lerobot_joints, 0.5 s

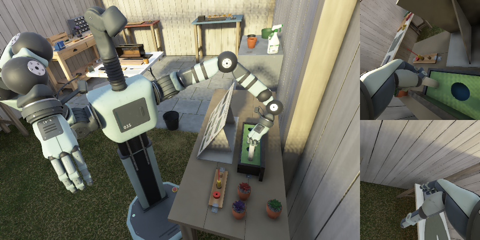R joints 162 26 53 79 77 -34 -43, 498 -210 1396, 0 0 -100, 100 0 0, 81, tips 13 -10 103, 18 89 104, 3 90 105, -11 90 102. L joints 129 48 -15 76 -28 -64 -110, 426 439 995, -2 0 -100, -3 100 0, 0, tips 29 -54 85, 17 -35 53, 4 -33 54, -9 -31 49. Torso joints 824. Base. Camera 857 -151 1693, -71 37 -60, 53 84 -12
{"right_j1.pos": 161.6, "right_j2.pos": 25.6, "right_j3.pos": 53.2, "right_j4.pos": 79.0, "right_j5.pos": 76.5, "right_j6.pos": -33.9, "right_j7.pos": -42.6, "right_grip.pos": 100, "right_thumb_x.pos": 12.6, "right_thumb_y.pos": -10.3, "right_thumb_z.pos": 103.3, "right_index_x.pos": 17.7, "right_index_y.pos": 89.0, "right_index_z.pos": 104.3, "right_middle_x.pos": 3.3, "right_middle_y.pos": 89.6, "right_middle_z.pos": 105.3, "right_ring_x.pos": -10.5, "right_ring_y.pos": 89.9, "right_ring_z.pos": 102.2, "left_j1.pos": 129.5, "left_j2.pos": 47.8, "left_j3.pos": -15.4, "left_j4.pos": 76.0, "left_j5.pos": -27.6, "left_j6.pos": -64.4, "left_j7.pos": -110.0, "left_grip.pos": 0, "left_thumb_x.pos": 29.3, "left_thumb_y.pos": -54.4, "left_thumb_z.pos": 85.3, "left_index_x.pos": 17.3, "left_index_y.pos": -35.3, "left_index_z.pos": 53.4, "left_middle_x.pos": 4.2, "left_middle_y.pos": -33.3, "left_middle_z.pos": 54.0, "left_ring_x.pos": -8.5, "left_ring_y.pos": -31.4, "left_ring_z.pos": 49.5, "t1.pos": 824.3, "forward.pos": 0.0, "left.pos": 0.0, "turn_left.pos": 0.0}

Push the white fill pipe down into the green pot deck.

{"right_j1.pos": 161.3, "right_j2.pos": 25.2, "right_j3.pos": 53.1, "right_j4.pos": 78.5, "right_j5.pos": 76.4, "right_j6.pos": -34.0, "right_j7.pos": -42.7, "right_grip.pos": 100, "right_thumb_x.pos": 12.5, "right_thumb_y.pos": -10.3, "right_thumb_z.pos": 103.3, "right_index_x.pos": 17.8, "right_index_y.pos": 89.0, "right_index_z.pos": 104.3, "right_middle_x.pos": 3.3, "right_middle_y.pos": 89.6, "right_middle_z.pos": 105.3, "right_ring_x.pos": -10.6, "right_ring_y.pos": 89.9, "right_ring_z.pos": 102.2, "left_j1.pos": 126.6, "left_j2.pos": 48.5, "left_j3.pos": -14.1, "left_j4.pos": 74.6, "left_j5.pos": -27.9, "left_j6.pos": -63.9, "left_j7.pos": -110.5, "left_grip.pos": 0, "left_thumb_x.pos": 28.7, "left_thumb_y.pos": -54.7, "left_thumb_z.pos": 85.3, "left_index_x.pos": 17.4, "left_index_y.pos": -35.3, "left_index_z.pos": 53.3, "left_middle_x.pos": 5.2, "left_middle_y.pos": -34.3, "left_middle_z.pos": 53.9, "left_ring_x.pos": -8.5, "left_ring_y.pos": -31.4, "left_ring_z.pos": 49.4, "t1.pos": 824.0, "forward.pos": -0.1, "left.pos": 0.0, "turn_left.pos": 0.0}
